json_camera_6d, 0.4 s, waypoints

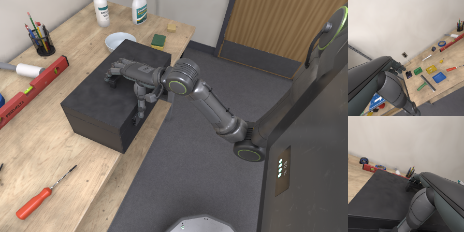R -166 -71 725, -47 48 74, -68 -73 4, 114, tips 28 -34 136, 27 131 140, 4 132 142, -22 147 128, -37 150 98. L -266 193 -78, -10 60 79, 93 33 -14, 114, tips 18 13 147, 25 -124 148, 5 -124 149, -15 -125 145, -33 -123 122. Camera 1610, 10 -60 -79
{"right": {"position": [-0.166, -0.071, 0.725], "rotation": [-0.558, 0.481, -0.677, -0.682, -0.730, 0.043], "gripper": 0.114, "thumb": [0.028, -0.034, 0.136], "index": [0.027, 0.131, 0.140], "middle": [0.004, 0.132, 0.142], "ring": [-0.022, 0.147, 0.128], "little": [-0.037, 0.150, 0.098]}, "left": {"position": [-0.266, 0.193, -0.078], "rotation": [0.347, -0.728, 0.592, 0.933, 0.332, -0.139], "gripper": 0.114, "thumb": [0.018, 0.013, 0.147], "index": [0.025, -0.124, 0.148], "middle": [0.005, -0.124, 0.149], "ring": [-0.015, -0.125, 0.145], "little": [-0.033, -0.123, 0.122]}}

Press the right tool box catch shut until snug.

{"right": {"position": [-0.144, -0.113, 0.748], "rotation": [-0.359, 0.653, -0.667, -0.815, -0.567, -0.116], "gripper": 0.114, "thumb": [0.020, -0.044, 0.126], "index": [0.025, 0.153, 0.126], "middle": [0.004, 0.151, 0.128], "ring": [-0.016, 0.155, 0.122], "little": [-0.037, 0.150, 0.098]}, "left": {"position": [-0.265, 0.191, -0.077], "rotation": [0.347, -0.726, 0.594, 0.933, 0.333, -0.138], "gripper": 0.114, "thumb": [0.018, 0.013, 0.147], "index": [0.025, -0.124, 0.148], "middle": [0.005, -0.124, 0.149], "ring": [-0.015, -0.125, 0.145], "little": [-0.033, -0.123, 0.122]}}
